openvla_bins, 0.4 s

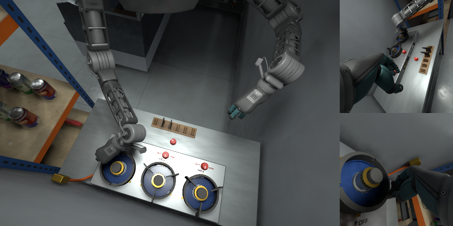R -286 185 746, -45 19 87, -67 57 -47, 0, tips 15 40 123, 25 53 125, 6 54 125, -10 43 56. L 272 -7 678, 3 43 90, 81 -54 23, 36, tips 15 -22 124, 24 -72 126, 7 -72 126, -10 -40 66. Base. Camera 917, 4 -41 -91

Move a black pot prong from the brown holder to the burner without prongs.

128 131 134 128 128 128 0 128 128 128 127 125 125 128 128 128 128 128 128 128 128 128 128 128 128 94 128 128 128 128 128 128 128 128 128 128 128 128 128 128 128
